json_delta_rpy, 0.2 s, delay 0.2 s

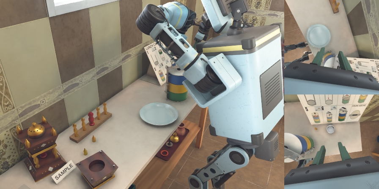R 448 -293 294, 36 -3 -93, 29 -95 14, 42. L 390 62 371, 27 25 -93, 90 -40 15, 45. Base. Camera -364 1048 846, 60 -61 -52, -71 -70 0

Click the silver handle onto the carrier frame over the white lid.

{"done": true}
